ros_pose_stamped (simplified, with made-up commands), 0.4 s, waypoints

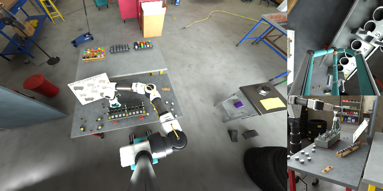R 494 183 130, 0 0 -100, -100 5 0, 10, tips 0 -11 200, 9 6 199, -10 6 199. Base. Camera 46 -17 1139, 45 -10 -89, -23 -97 0
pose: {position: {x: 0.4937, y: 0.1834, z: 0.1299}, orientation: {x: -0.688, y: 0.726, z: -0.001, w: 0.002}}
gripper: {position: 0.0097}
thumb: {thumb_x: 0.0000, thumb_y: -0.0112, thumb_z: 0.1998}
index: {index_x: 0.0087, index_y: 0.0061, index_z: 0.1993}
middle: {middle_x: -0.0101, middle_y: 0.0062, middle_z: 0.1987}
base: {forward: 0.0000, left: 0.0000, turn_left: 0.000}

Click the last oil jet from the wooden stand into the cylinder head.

pose: {position: {x: 0.4941, y: 0.1826, z: 0.1287}, orientation: {x: -0.688, y: 0.726, z: 0.001, w: 0.006}}
gripper: {position: 0.0000}
thumb: {thumb_x: 0.0000, thumb_y: 0.0019, thumb_z: 0.1951}
index: {index_x: -0.0063, index_y: -0.0044, index_z: 0.1918}
middle: {middle_x: 0.0052, middle_y: -0.0033, middle_z: 0.1922}
base: {forward: 0.0000, left: -0.0004, turn_left: 0.000}
